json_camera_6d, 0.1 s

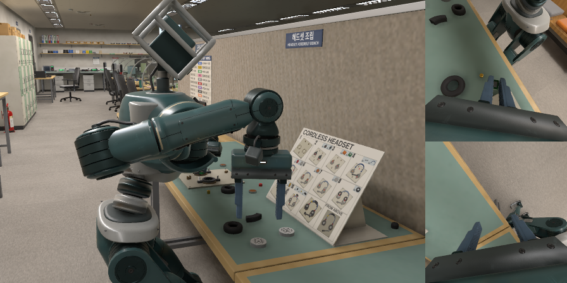R 91 137 762, -1 98 21, -100 -2 4, 66. L -42 109 1561, -23 83 -52, -95 -7 31, 13. Base. Camera 517, 0 -98 -21
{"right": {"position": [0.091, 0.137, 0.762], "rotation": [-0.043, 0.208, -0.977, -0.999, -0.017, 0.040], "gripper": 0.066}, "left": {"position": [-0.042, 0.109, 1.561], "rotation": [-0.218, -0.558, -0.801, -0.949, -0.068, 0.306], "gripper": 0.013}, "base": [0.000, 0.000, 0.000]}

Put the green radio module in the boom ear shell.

{"right": {"position": [0.091, 0.137, 0.762], "rotation": [-0.042, 0.208, -0.977, -0.999, -0.018, 0.040], "gripper": 0.066}, "left": {"position": [-0.029, 0.103, 1.599], "rotation": [-0.007, -0.550, -0.835, -1.000, -0.006, 0.013], "gripper": 0.008}, "base": [0.000, 0.000, 0.000]}
